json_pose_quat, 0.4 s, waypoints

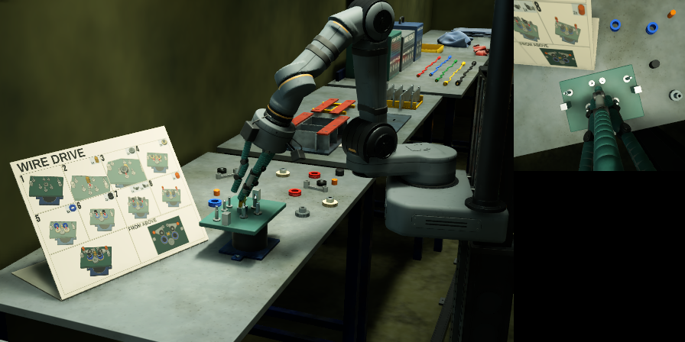R 493 183 141, 41 -8 -91, 25 -95 19, 19. Base. Camera 181 1736 699, 17 -94 -31, -98 -18 1
{"arm": {"position": [0.493, 0.183, 0.141], "rotation": [0.070, 0.966, 0.145, 0.204], "gripper": 0.019}, "base": [0.000, 0.000, 0.000]}

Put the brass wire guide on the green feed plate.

{"arm": {"position": [0.492, 0.182, 0.137], "rotation": [0.075, 0.967, 0.144, 0.198], "gripper": 0.011}}
